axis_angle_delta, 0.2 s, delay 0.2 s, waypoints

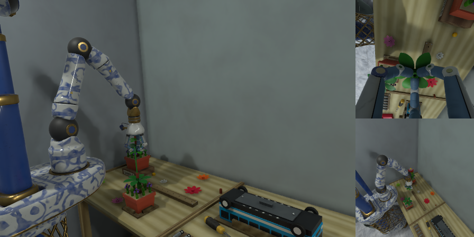R 369 -103 219, 1 2 -100, 86 -50 0, 9, tips 0 -12 132, 11 7 132, -11 6 132. Base. Camera -552 -942 599, 83 53 -18, 53 -85 -6

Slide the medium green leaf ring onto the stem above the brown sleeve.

position: -4.5 -5.9 6.7; rotation: -0.12 0.11 0.99 3.6; gripper: 0.0; thumb: 0.0 0.9 -0.6; index: -1.3 -0.8 -1.0; middle: 1.2 -0.7 -1.0
base: 0.0 0.0 0.0
